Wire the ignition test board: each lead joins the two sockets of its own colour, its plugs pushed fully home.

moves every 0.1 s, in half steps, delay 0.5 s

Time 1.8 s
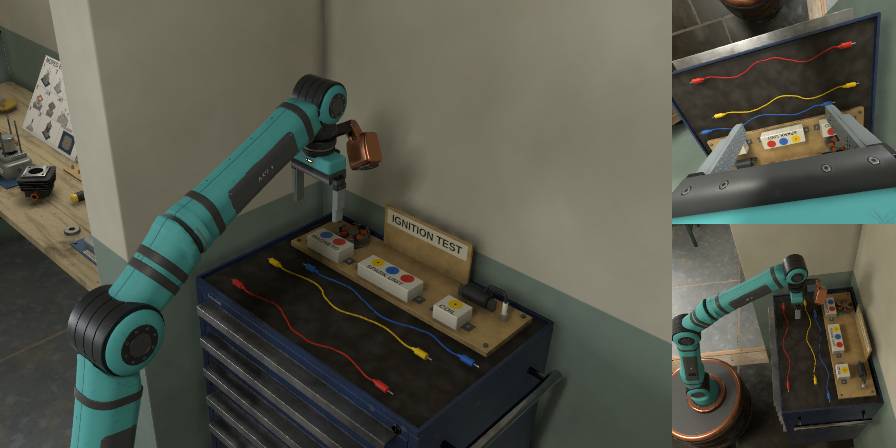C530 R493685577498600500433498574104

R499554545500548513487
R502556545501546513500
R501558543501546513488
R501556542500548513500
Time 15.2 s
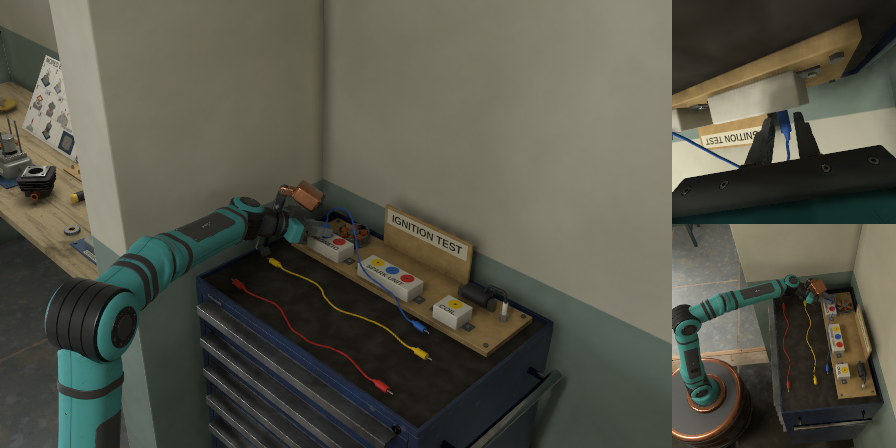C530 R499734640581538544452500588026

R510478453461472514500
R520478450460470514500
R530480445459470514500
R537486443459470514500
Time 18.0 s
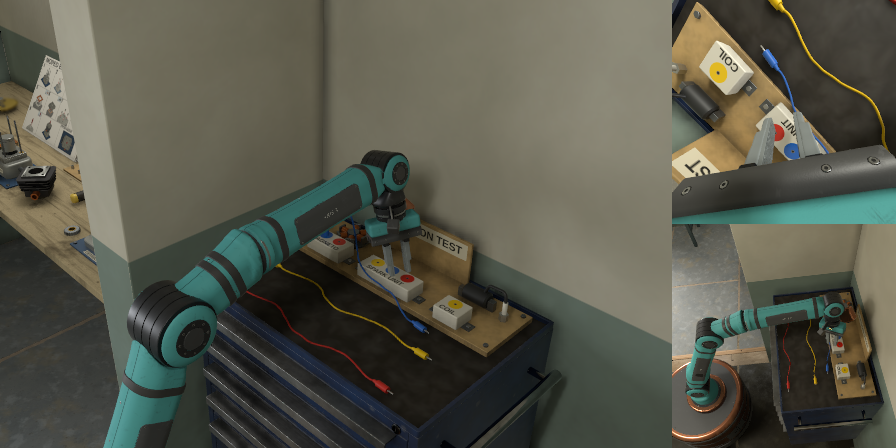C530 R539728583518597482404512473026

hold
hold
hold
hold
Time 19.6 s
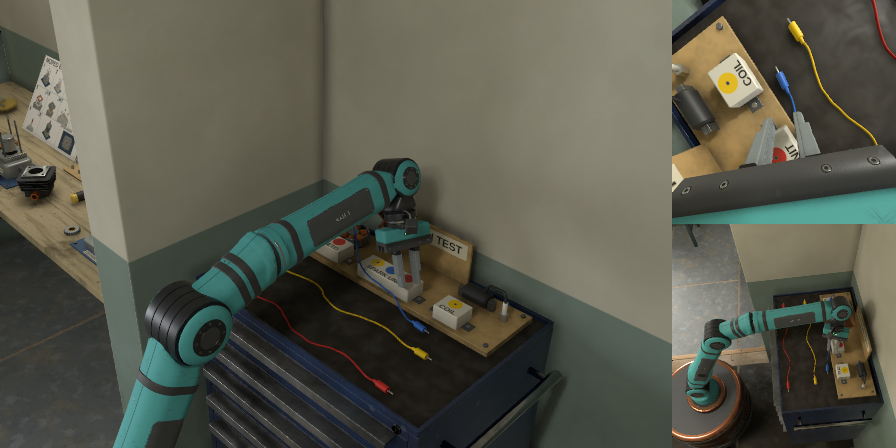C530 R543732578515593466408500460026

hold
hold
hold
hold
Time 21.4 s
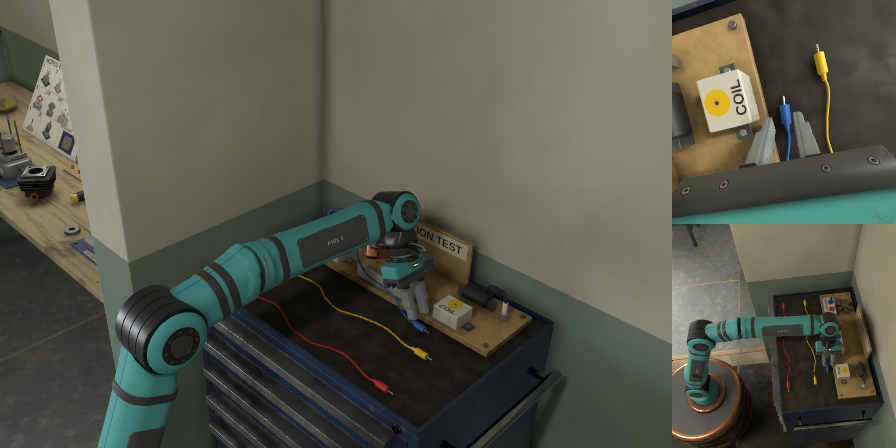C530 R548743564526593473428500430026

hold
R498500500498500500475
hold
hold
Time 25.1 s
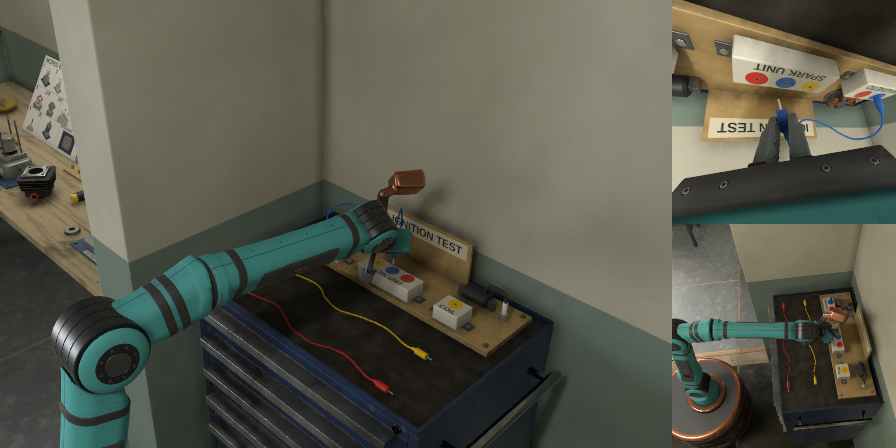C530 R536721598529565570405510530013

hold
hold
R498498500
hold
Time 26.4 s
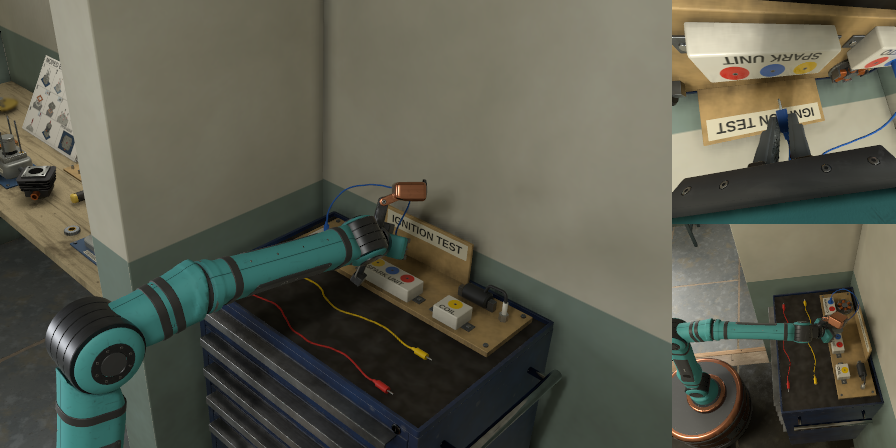C530 R537721603536552578410500543013

R498518498
R498518498
R498518498
R498520498
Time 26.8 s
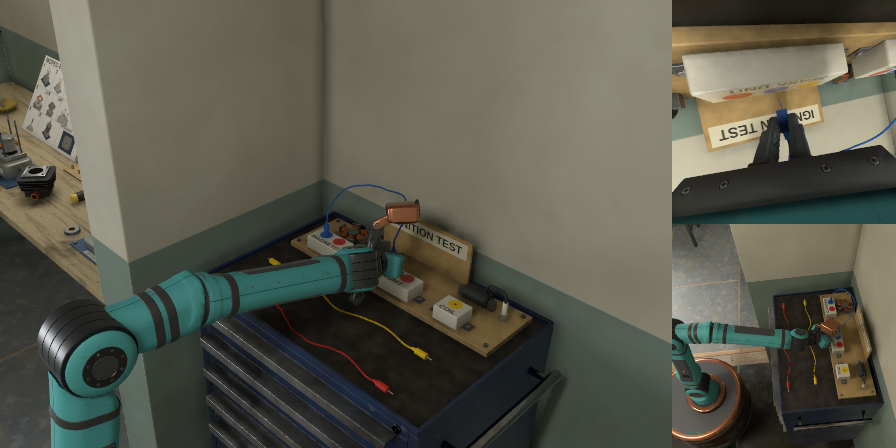C530 R536728602540538584410500543013

R498522498
R498520498
R498522500
hold
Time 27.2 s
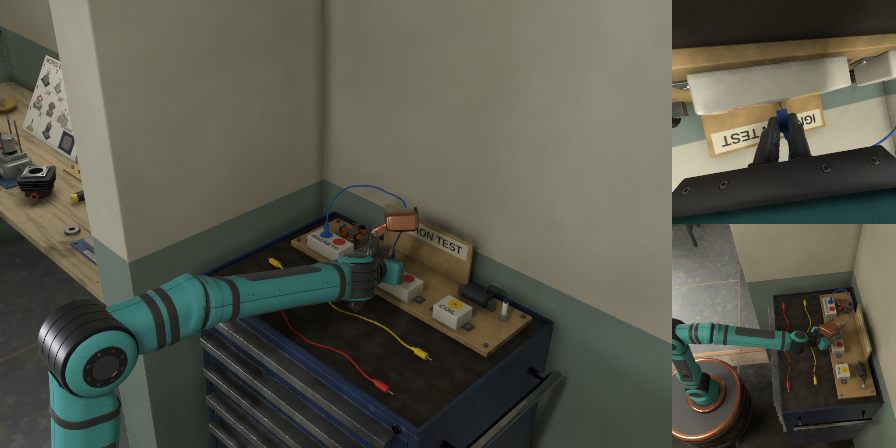C530 R536731602540537584410500543013

hold
R498506500
R498502500
hold
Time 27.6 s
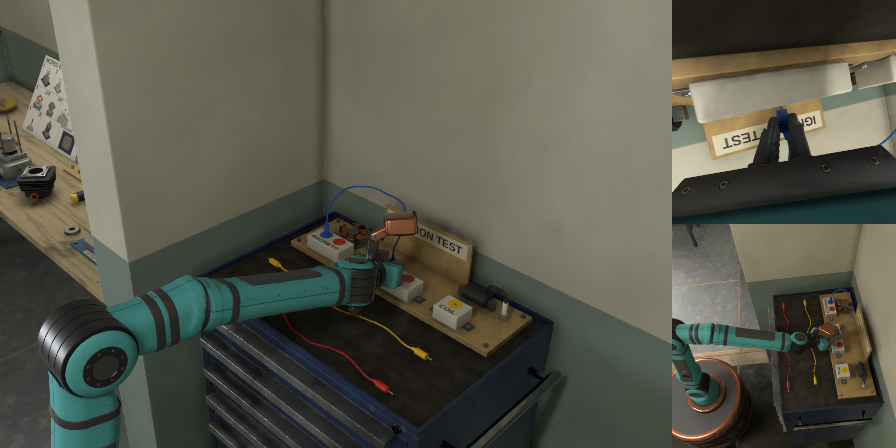C530 R536733602541535584410501543013

hold
hold
R498496498500500500500
hold
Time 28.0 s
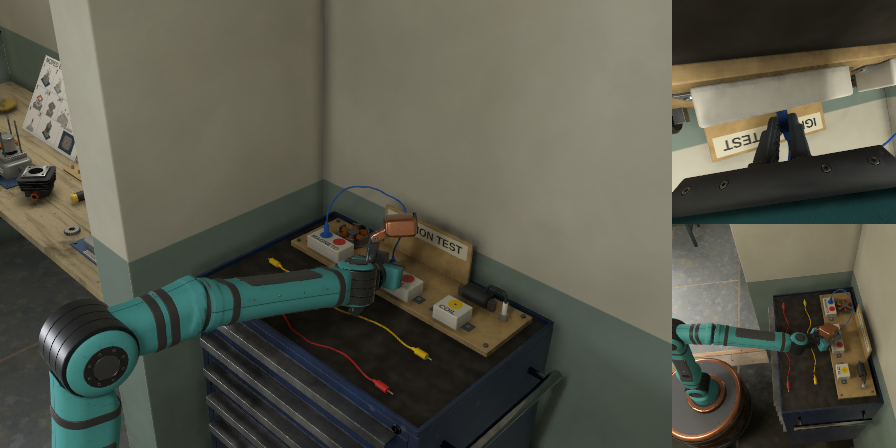C530 R536734602541536584410501543013

hold
hold
R498496498500500500513
hold
hold
R498498500
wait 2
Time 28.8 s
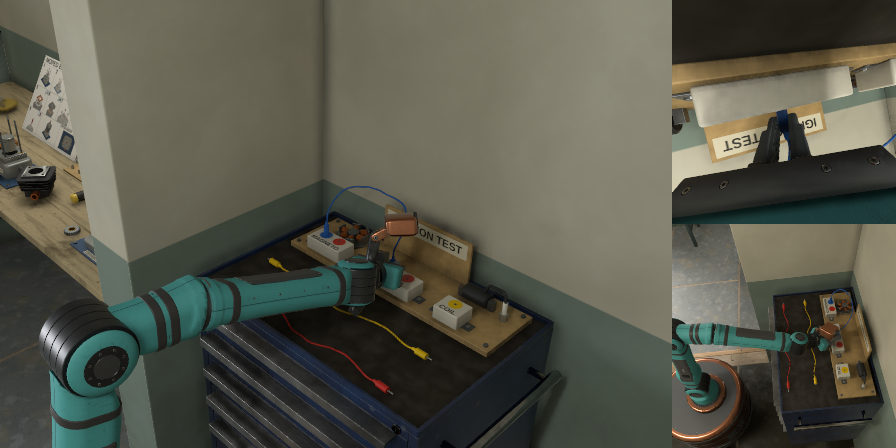C530 R536734602541536584410500543013

R492490484
R484484470498498500500
R480478462490492498500
R480480464478486498500
R484482464468482496500
R487484460460478495500
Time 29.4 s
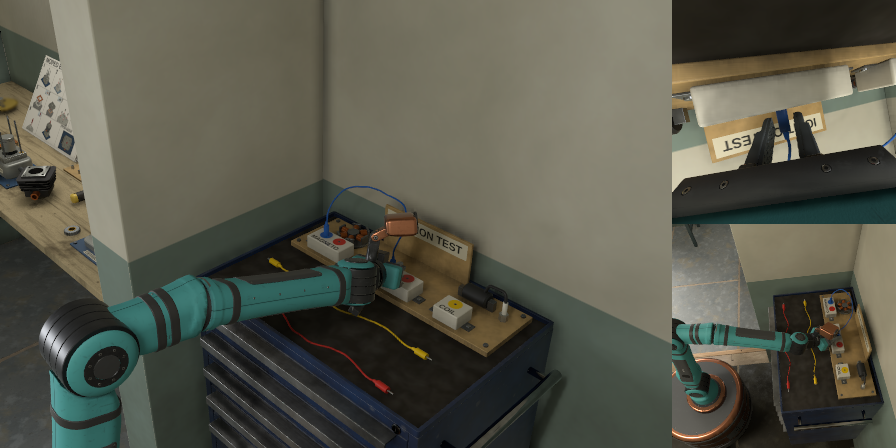C530 R536734602541536584410500543026

R491484453456476493500
R492486447455476492500
R496488445455476493500
R498488445455476493500
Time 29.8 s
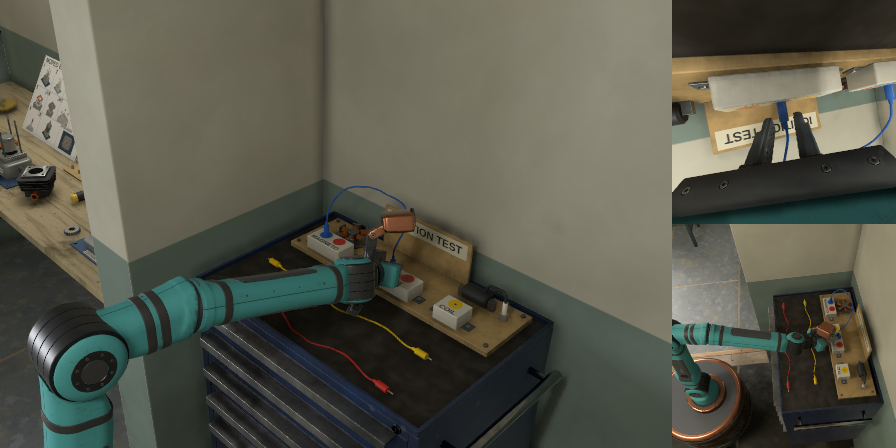C530 R534731597537542583408504539026

R500490443454474494500
R502492443454474494500
R503494441456474494500
R504494441456476492500
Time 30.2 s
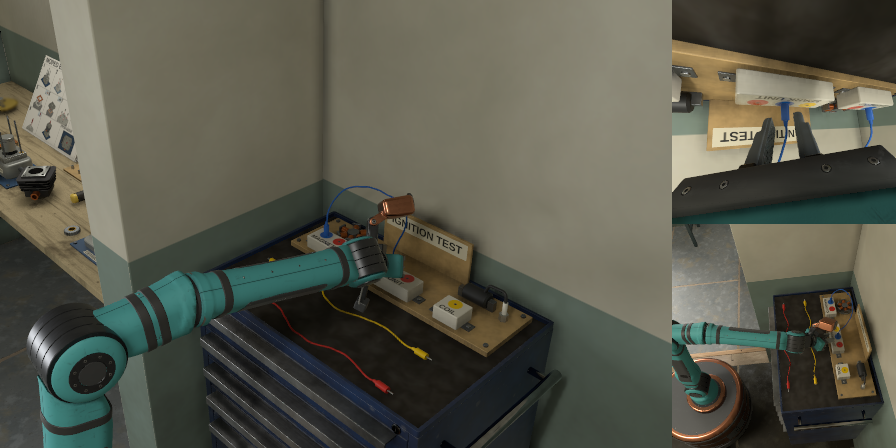C530 R532729590529559575404515524026

R508496441456476492500
R509498440455474493500
R510500440454474494500
R513502440455474493500
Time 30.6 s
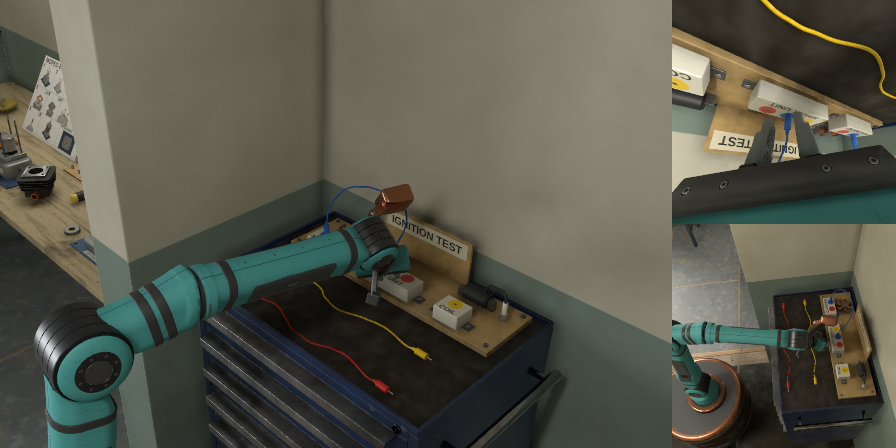C530 R532728581521576562403523506026

R512502441455476493500
R513502442456476493500
R516506444455476493500
R516508444455474492500
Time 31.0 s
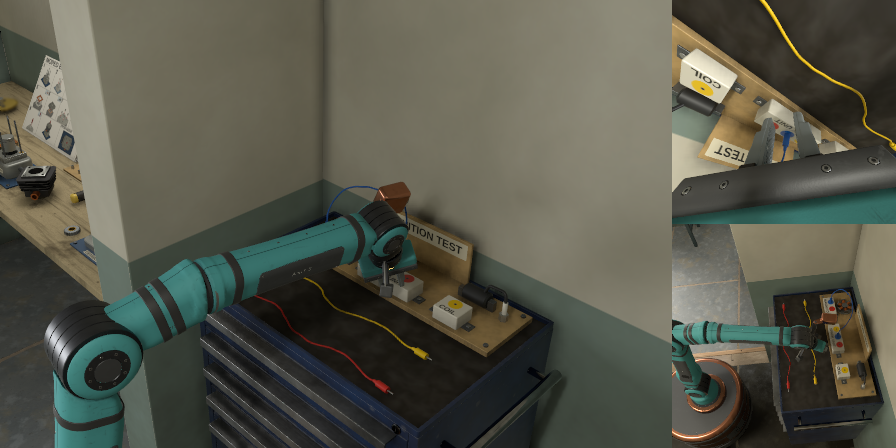C530 R534728571517588544404526486026

R516510444454474492500
R515510448454474494500
R516512450454476493500
R518516454454476494500
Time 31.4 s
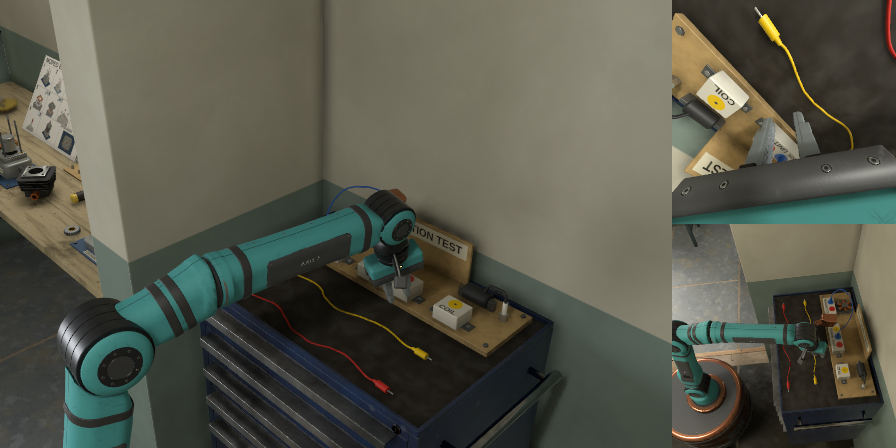C530 R536728563516595526408524469026

R515518459458476493500
R512518467459478494500
R510516475466482495500
R508512483472486495500
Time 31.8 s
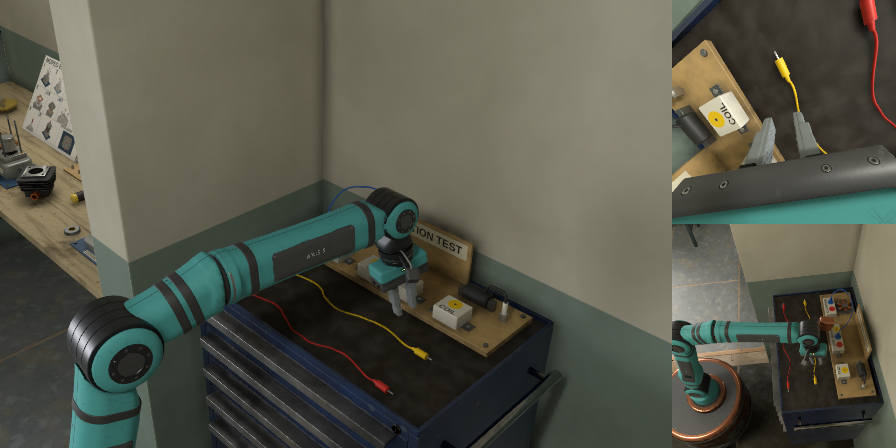C530 R539730553518598501416516448026

R504506489
hold
hold
hold
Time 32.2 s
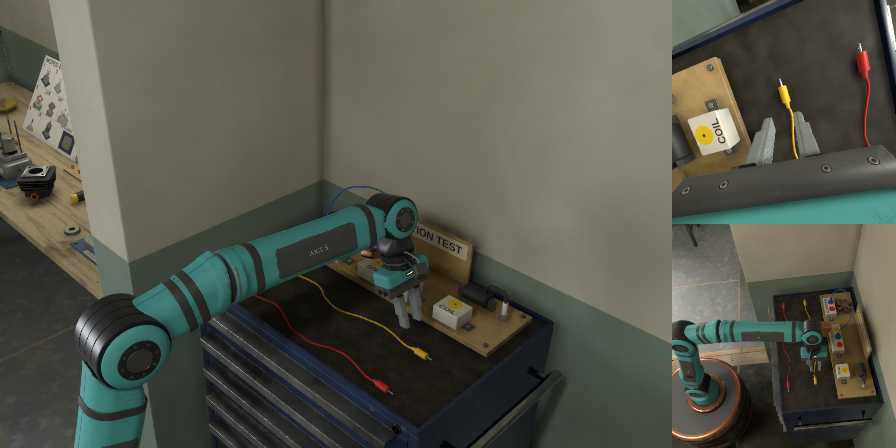C530 R542734547523595481424505435026

hold
R509518489500498500500
R519538478
R523556473
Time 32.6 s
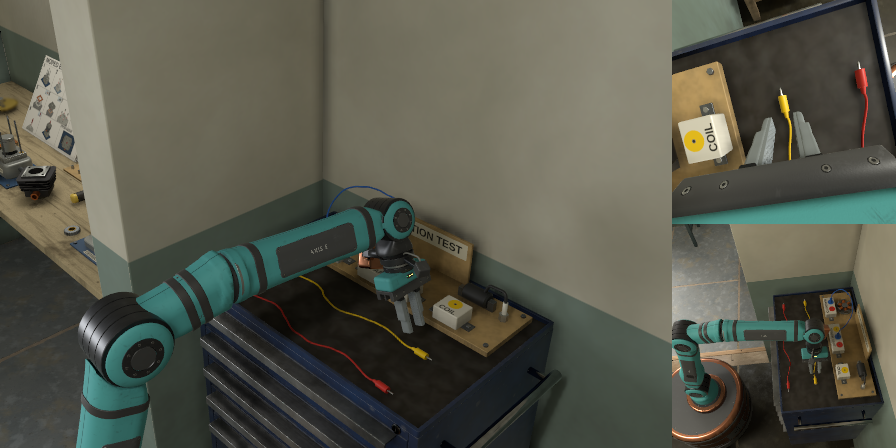C530 R543735545526593473427500431026

R519562476500498500500
R509552487
R501542494
R500526498
R498516498
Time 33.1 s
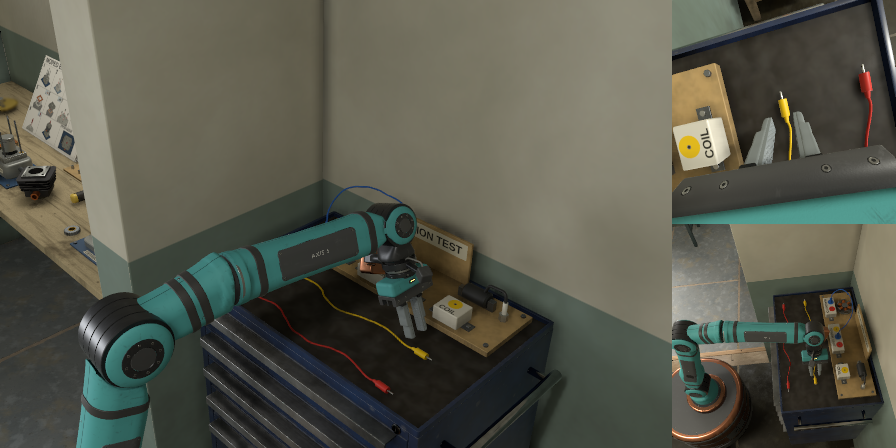C530 R545739543526593473428500431026

hold
hold
hold
R498500500500500500474
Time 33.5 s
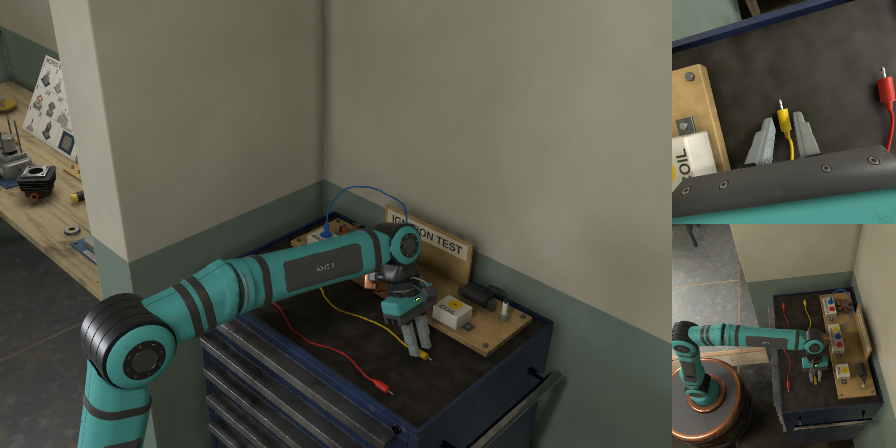C530 R547748541526593473428500430026

hold
hold
hold
hold
hold
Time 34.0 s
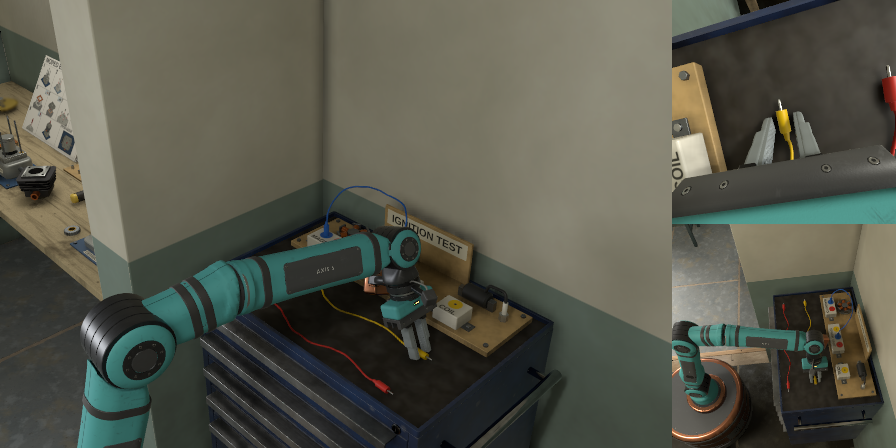C530 R547749541526593473428500430026

R498492502508506501500
R498484504516512502500
R499470506527520503500
R501460508533524503500
R502456512538526505500
R506456515541528506500
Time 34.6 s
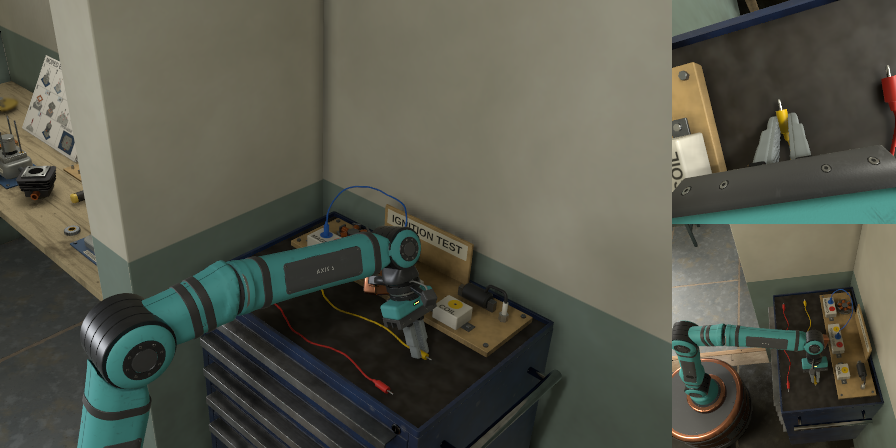C530 R547749541526593473428500430013

R509456518542528504500
R510456520540530505500
R512456524539530504500
R514458525541530504500
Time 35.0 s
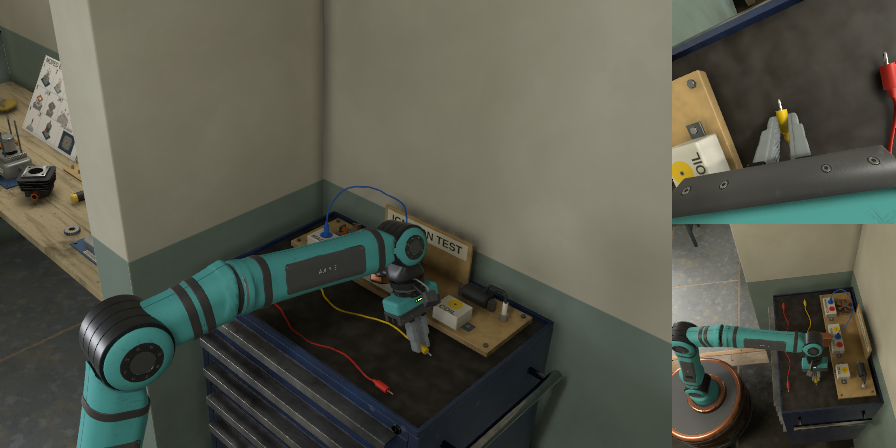C530 R547745542522596484421508439013

R516460527542528505500
R519462526543528504500
R520462528542528505500
R522464531541528504500
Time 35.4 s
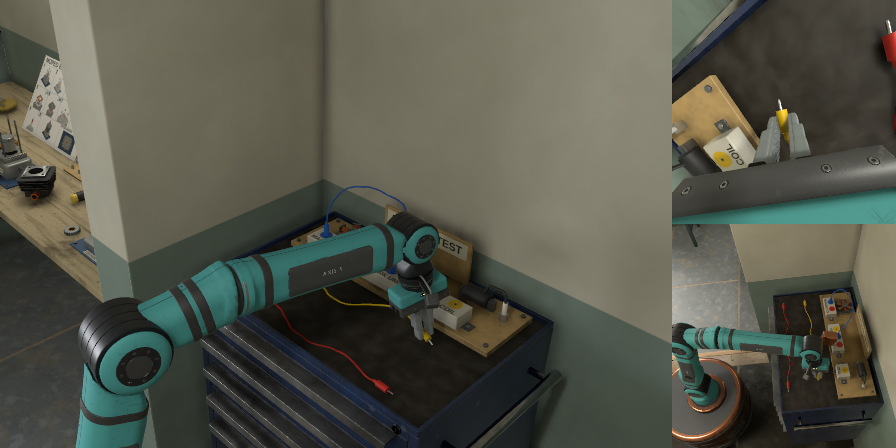C530 R549738545518598503412517456013

R523466531540528504500
R525468532541530504500
R524470534541530504500
R525472534541530504500
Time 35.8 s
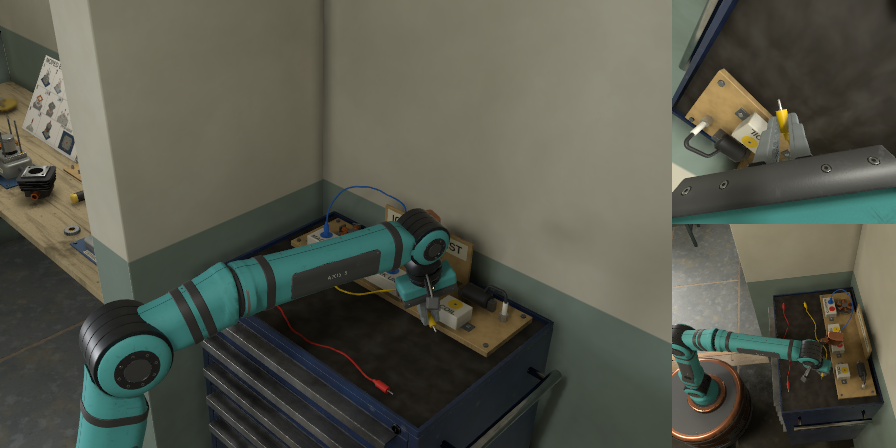C530 R551733549517596520406522473013

R526474535541528505500
R528476535540528505500
R527478536541528505500
R526480536541530505500
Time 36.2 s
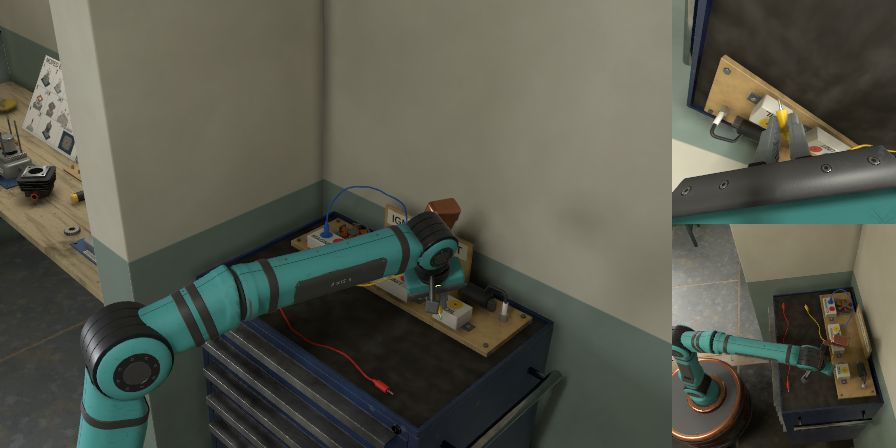C530 R555728554519590538403523493013

R526484536541530503500
R525488534540530505500
R525492533538528504500
R520494531536526504500
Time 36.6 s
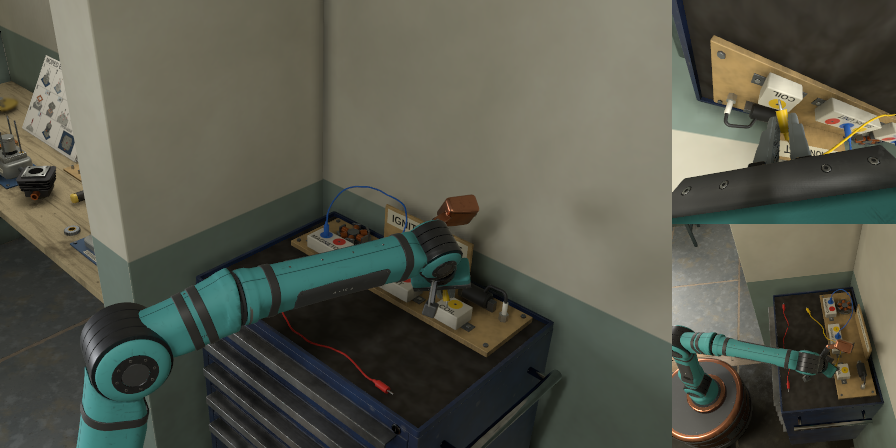C530 R560724560524580554403519514013

R516496525530522503500
R511496521524518501500
R506498512
R502498506508506500500
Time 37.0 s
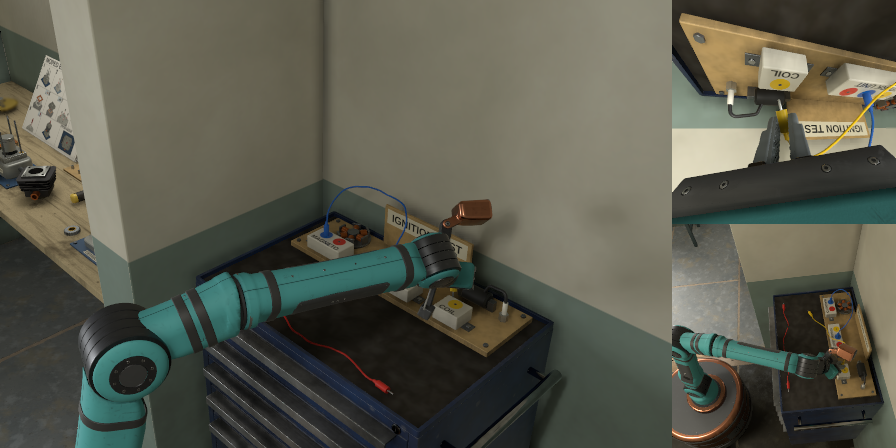C530 R565722566532567566407511534013

R498498502
hold
hold
hold
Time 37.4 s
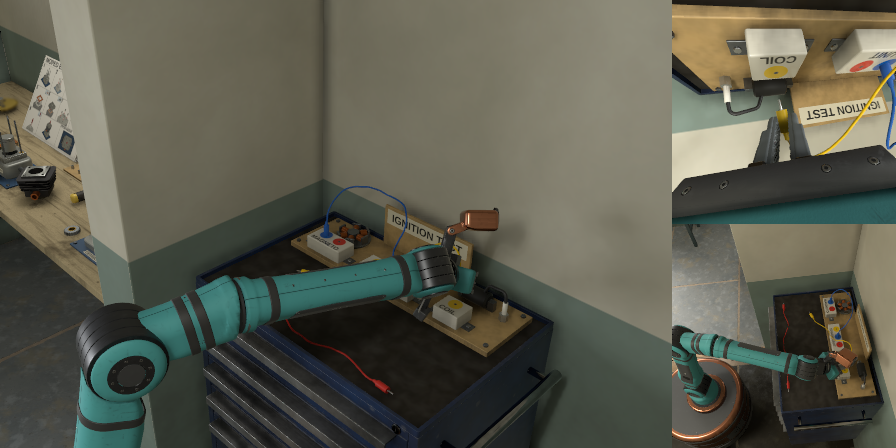C530 R568721570541555573412501548013

hold
hold
hold
R496496500
hold
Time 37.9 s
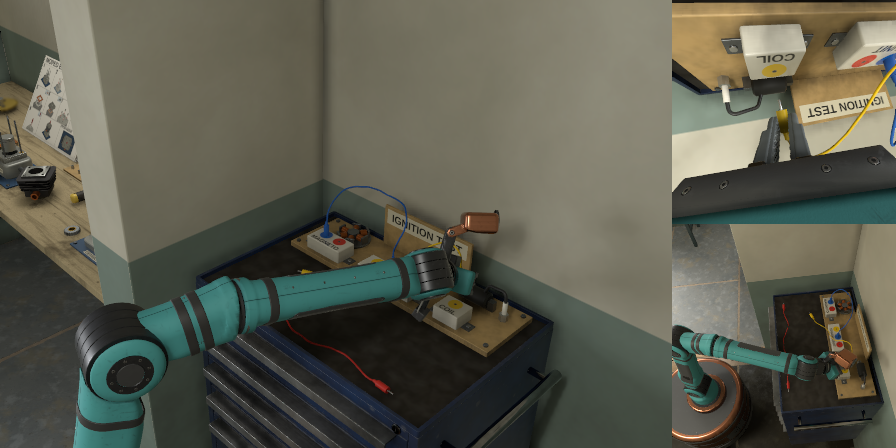C530 R569721571542553574413500549013

hold
R496512500510498496500
R494526498518498491500
R494538494524500487500
R494536492524500485500
R494532494518500489500
R496526496
R496520498
R498516498
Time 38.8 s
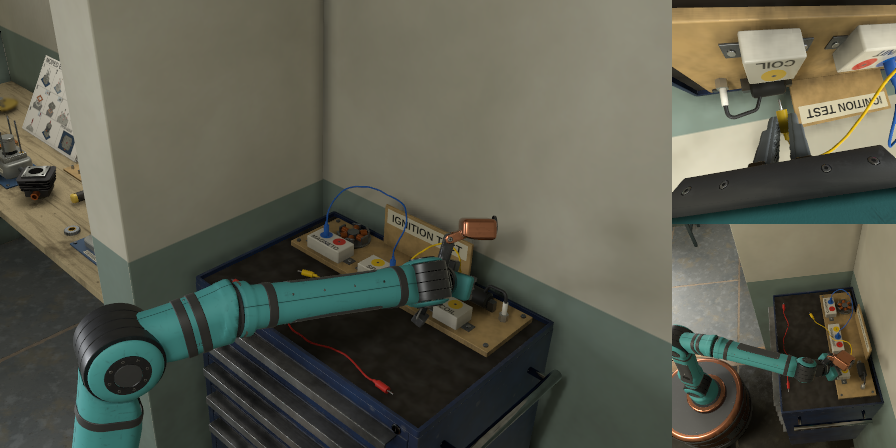C530 R568724571542548577413500549013

R498516498
R498518498
R496520500
R496520500
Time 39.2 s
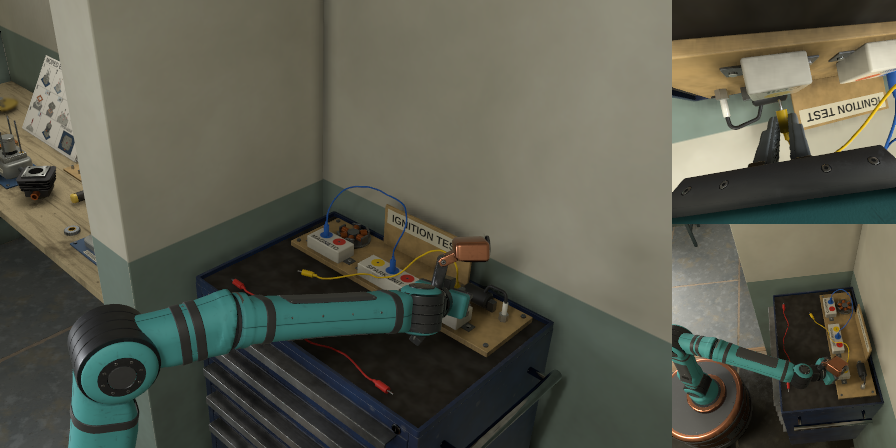C530 R568729570545538581413500549013

R496518500
R498518500
hold
hold
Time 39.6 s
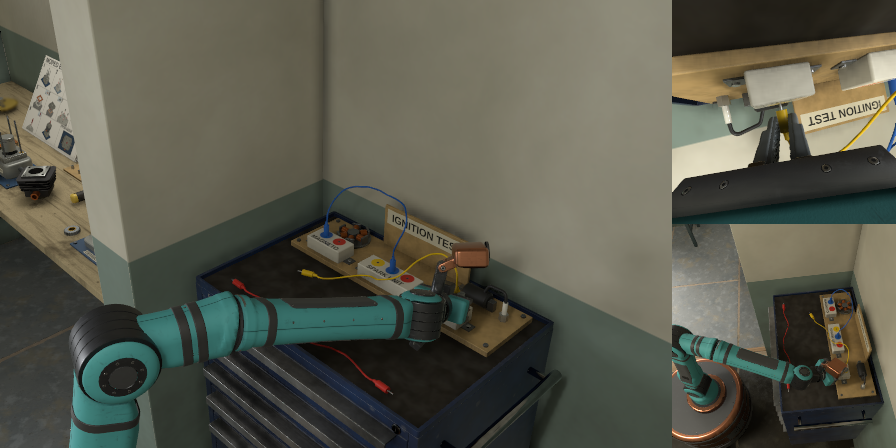C530 R568732570545538581413500549013

R498506500
R498500500
hold
hold
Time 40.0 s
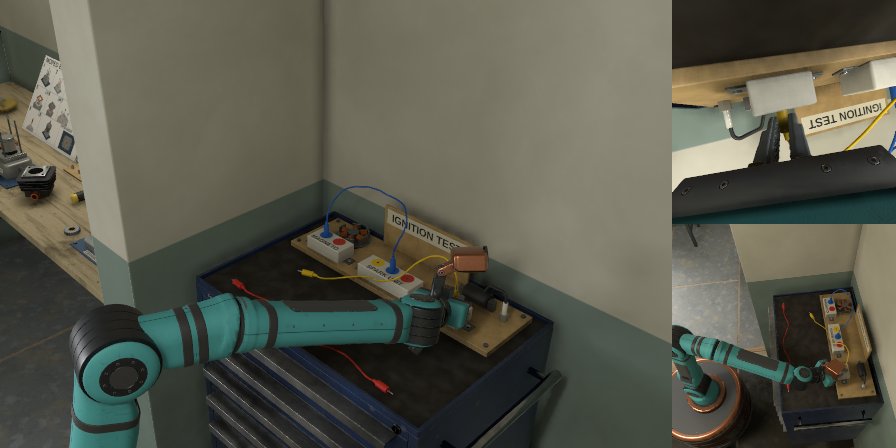C530 R568734570545537581413500549013

hold
R498496500500500500500
hold
hold
hold
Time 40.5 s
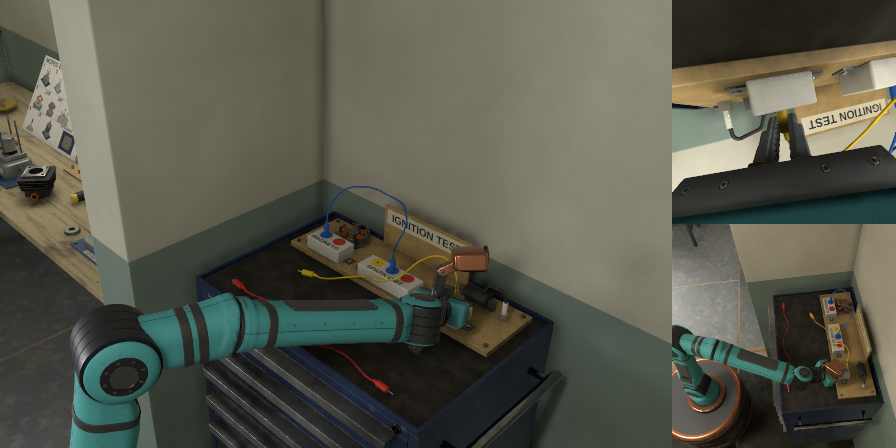C530 R568734570545538581413500549013

hold
hold
hold
hold
R498496500500500500513
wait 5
R489490485
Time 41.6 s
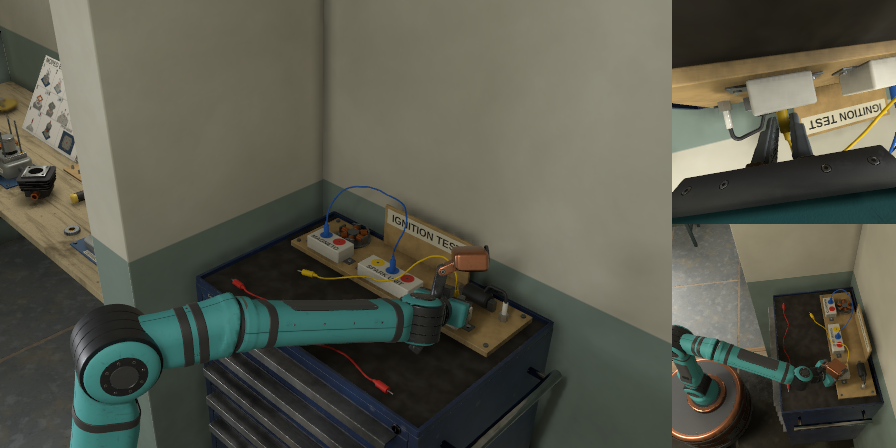C530 R568734570545538581413500549025

R481482473498502500500
R476478467494506508500
R475480473487510517500
R473486484480514527500
R469486490476516534500
R464482496474520538500
R458484501475520540500
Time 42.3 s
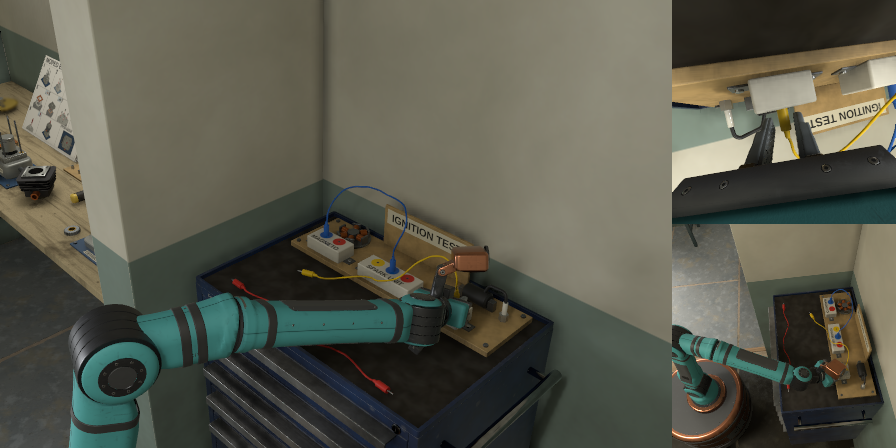C530 R568734569545538581413500549026

R452484509475522542500
R451486513475522542500
R447488519476522541500
R443490525478522541500
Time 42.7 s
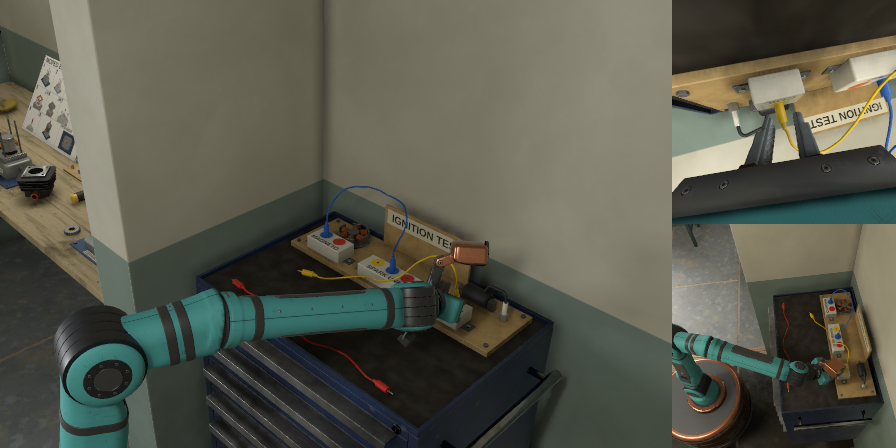C530 R564731565545548576415495553026

R441490530480522541500
R439490536479522543500
R437490539481522542500
R436492542482522542500
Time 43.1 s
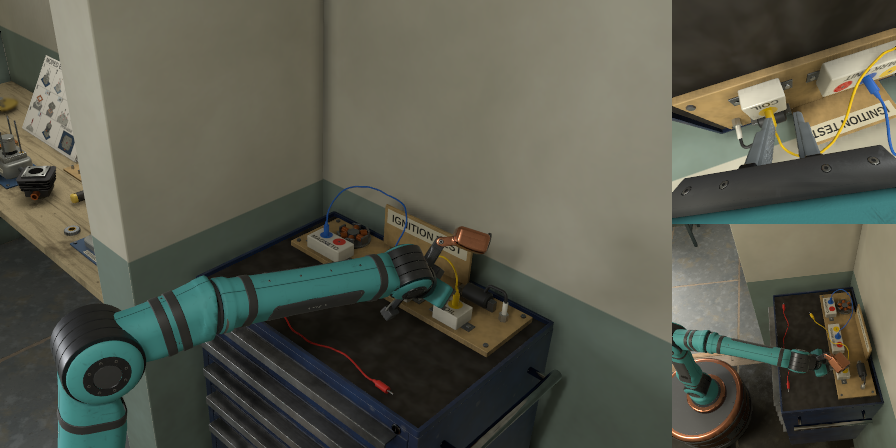C530 R557729566539567563424485563026

R433490544483522541500
R433492546482524541500
R432494551482526543500
R430494553483526540500
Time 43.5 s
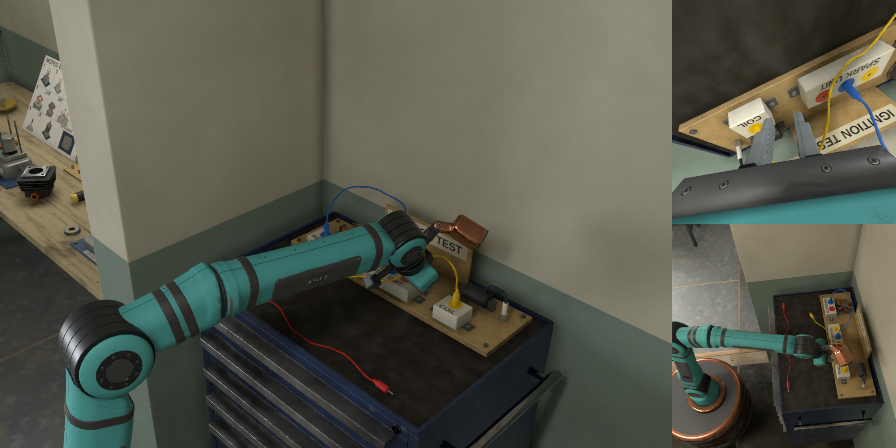C530 R547727571527583548439476575026

R428494555484528540500
R426494556483528540500
R427496559485530538500
R427500562484530537500
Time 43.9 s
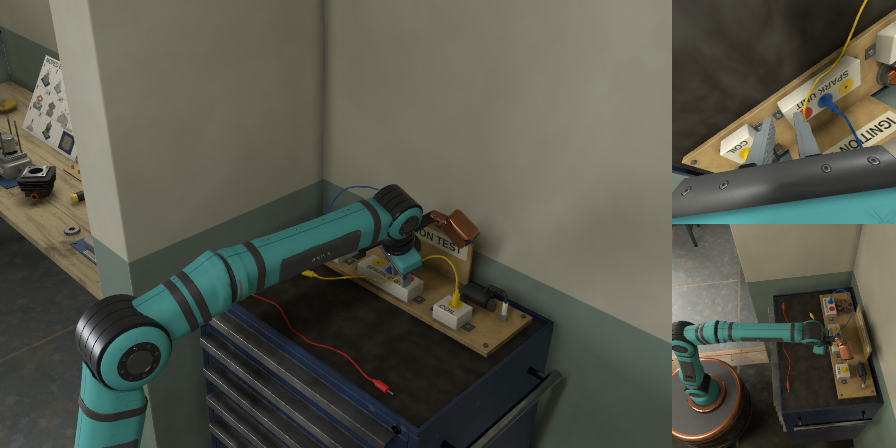C530 R537726578512592537456472585026

R427502562483532535500
R427502563482534535500
R428506560480536532500
R430510558480536531500
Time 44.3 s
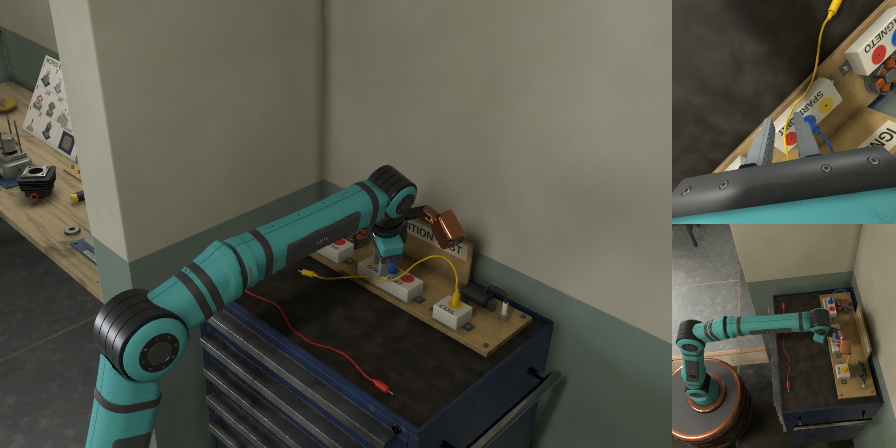C530 R528726585498596529473472592026

R438516549479534527500
R445518543479532525500
R460518528481526519500
R470518517484520513500
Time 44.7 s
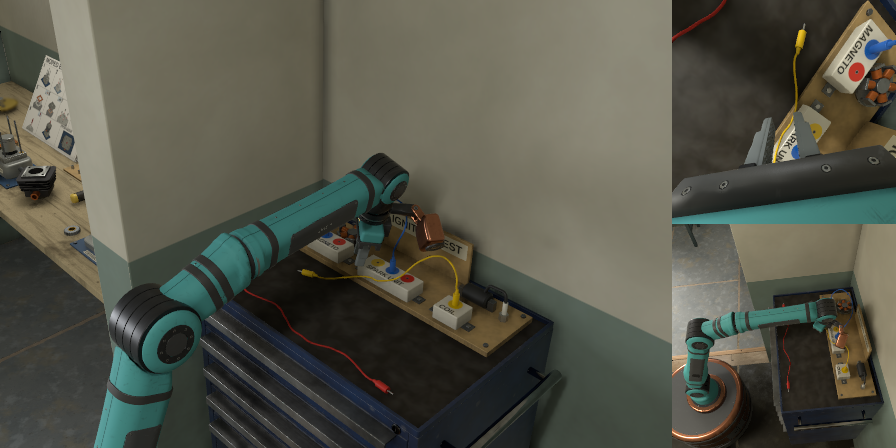C530 R515726597481596521499479598026

R484512509490512509500
R491504501
hold
hold
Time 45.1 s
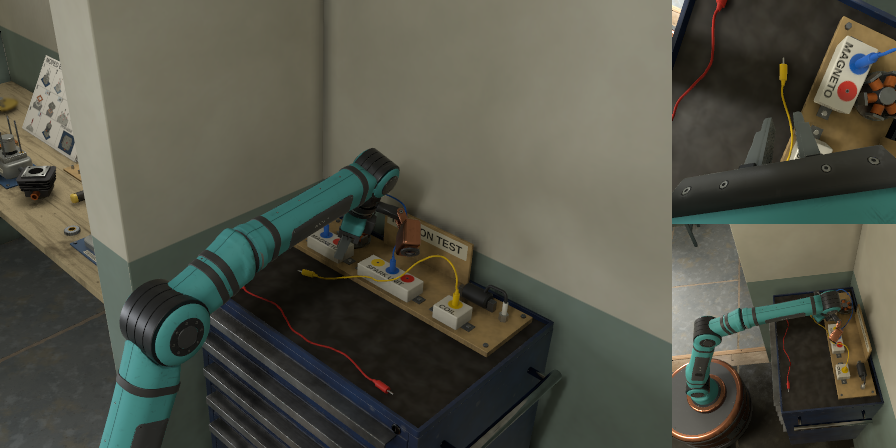C530 R505728605470594515518490598026

hold
hold
hold
R502498496
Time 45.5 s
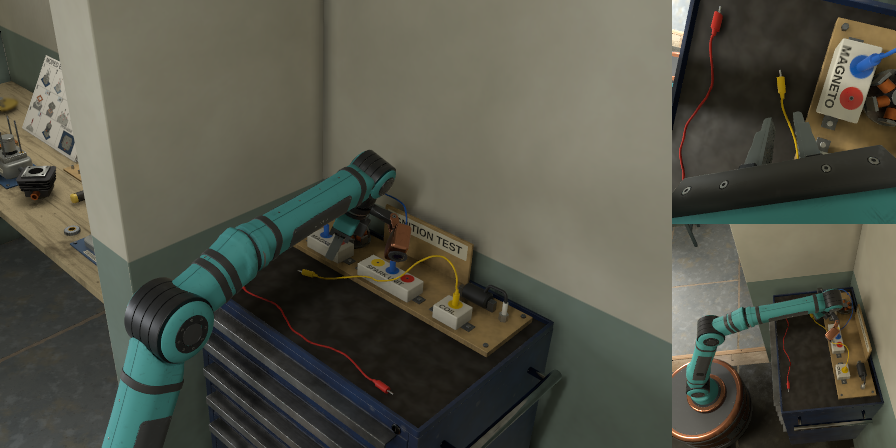C530 R501731608465593511530500595026

hold
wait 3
R478510506500504500500
R456524512500508500500
R435542521500514500500
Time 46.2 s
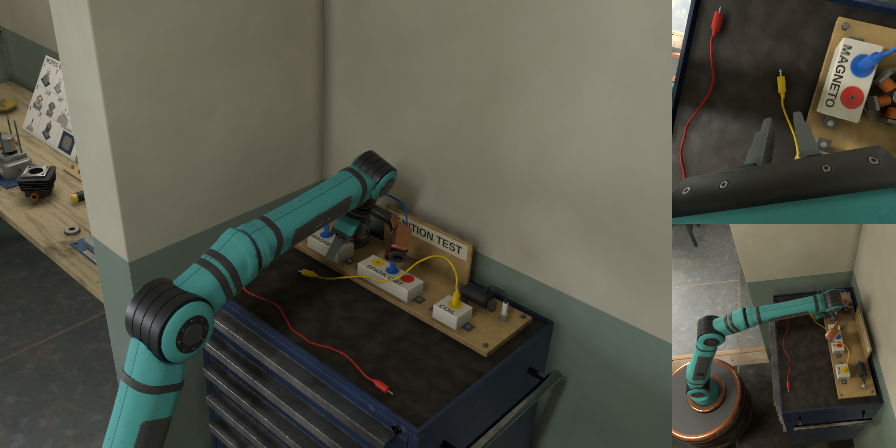C530 R501731608464593511530500595026

R426556522500518500500
R439564520500516500500
R457562514500514500500
R477552507
R489540503
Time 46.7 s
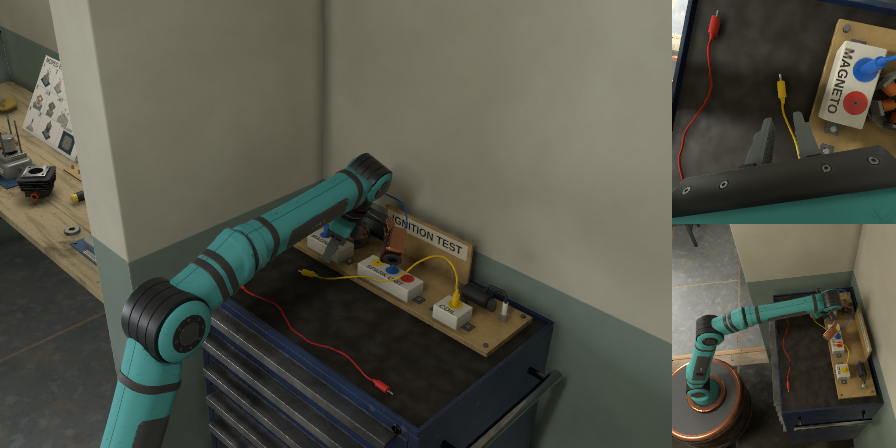C530 R499733609464593511531500595026

R496526499
R499514498
hold
hold
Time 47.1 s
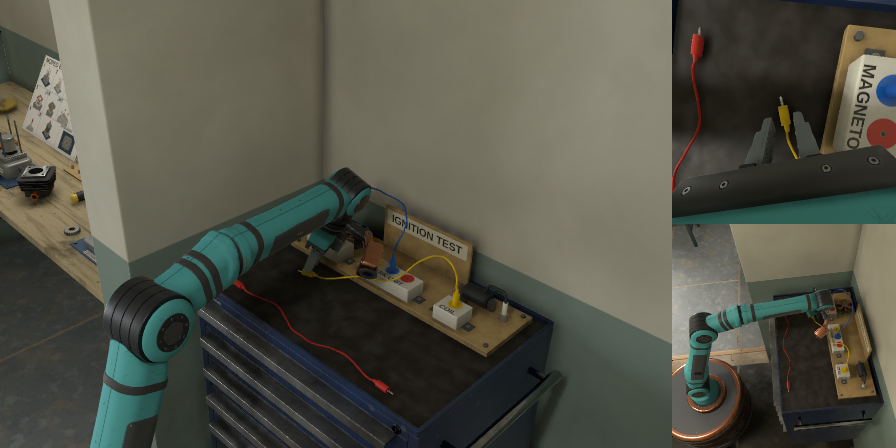C530 R488744612466593515540501592026

hold
R499500498500500500474
hold
hold
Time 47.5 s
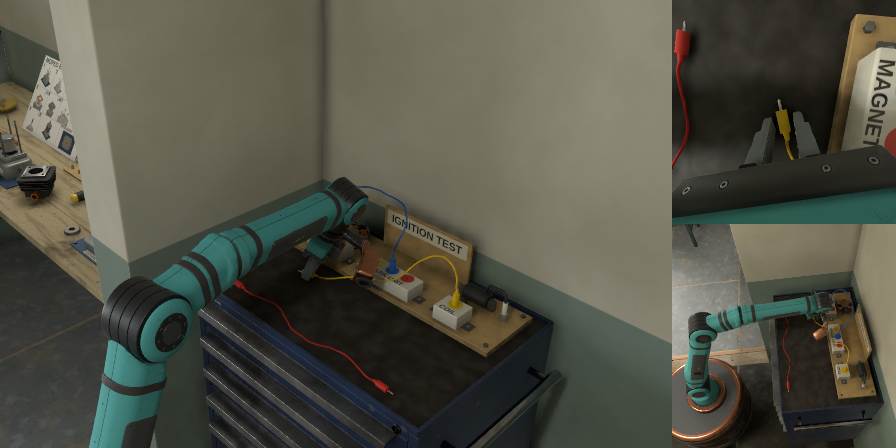C530 R487749613466593515541501591026

hold
R499500498500500500500
hold
hold
R501490496500496492500
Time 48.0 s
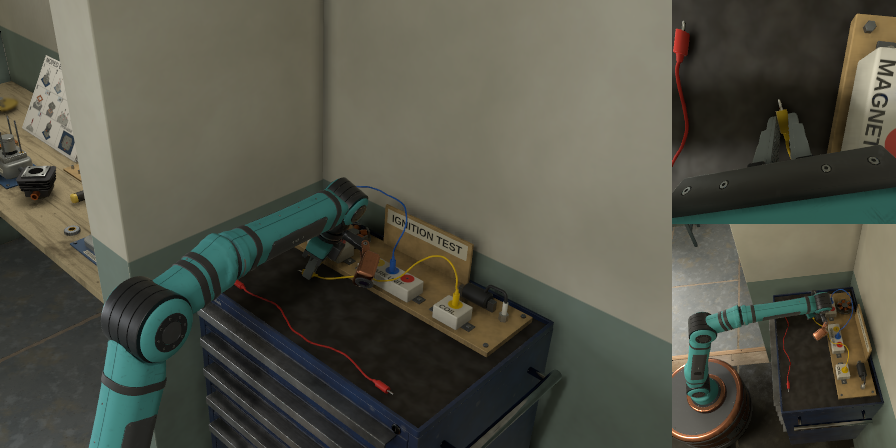C530 R487749613466593515541500591013

R505480495500492484500
R510466494502486471500
R516456494501480463500
R522452492502478458500
R527452492502478456500
R533454490501478456500
R536454490502478456500
